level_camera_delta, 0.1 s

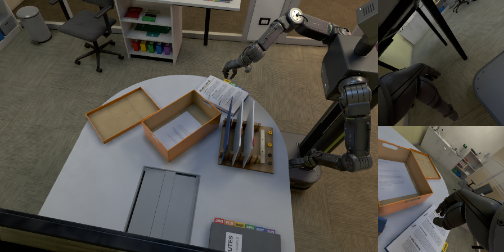R 229 882 936, 0 100 0, -94 0 35, 10, tips 12 28 105, 17 51 105, 4 51 105, -11 51 102, -23 53 92. L 704 1413 666, 0 100 0, 98 0 -19, 81, tips 13 10 103, 18 -89 104, 3 -90 105, -11 -90 102, -24 -88 86. Base. Camera 1914, 1 82 57, 100 -1 0

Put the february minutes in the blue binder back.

R500500501500500500499t500500500i500500500m500500500r500500500l500500500 L500500501500500500500 B499503503
